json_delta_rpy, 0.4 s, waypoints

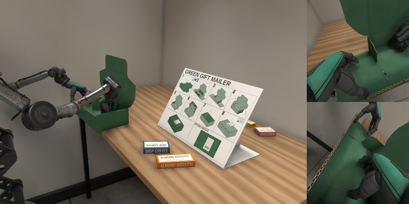R 559 -63 797, 10 1 -99, 5 100 1, 78, tips 15 1 124, 21 93 126, 4 94 125, -13 95 121, -28 96 106. L 504 167 816, 5 -42 -91, -100 -8 -1, 80, tips 15 0 124, 21 -94 126, 4 -94 125, -13 -95 122, -27 -94 107. Base. Camera 159 -1134 1265, 50 80 -32, 85 -53 1

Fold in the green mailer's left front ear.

{"right": {"position": {"x": -0.8, "y": -1.0, "z": -13.0}, "rotation": {"roll": -1.4, "pitch": 0.5, "yaw": -0.1}, "thumb": {"thumb_x": 1.0, "thumb_y": 0.1, "thumb_z": 1.1}, "index": {"index_x": 0.0, "index_y": 1.8, "index_z": -1.0}, "middle": {"middle_x": 0.1, "middle_y": -0.1, "middle_z": 0.0}, "ring": {"ring_x": 0.0, "ring_y": -0.4, "ring_z": 0.3}, "little": {"little_x": 0.1, "little_y": 0.8, "little_z": -0.4}}, "left": {"position": {"x": -11.7, "y": -24.8, "z": -0.2}, "rotation": {"roll": 0.0, "pitch": 0.3, "yaw": -0.1}, "grip": 0.84, "thumb": {"thumb_x": 0.0, "thumb_y": -0.2, "thumb_z": 0.1}, "index": {"index_x": -0.1, "index_y": -0.5, "index_z": -0.2}, "middle": {"middle_x": 0.0, "middle_y": -0.4, "middle_z": 0.0}, "ring": {"ring_x": 0.0, "ring_y": -0.1, "ring_z": -0.3}, "little": {"little_x": -0.2, "little_y": -1.7, "little_z": -0.3}}, "base": {"forward": 0.0, "left": 0.1, "turn_left": 0.0}}
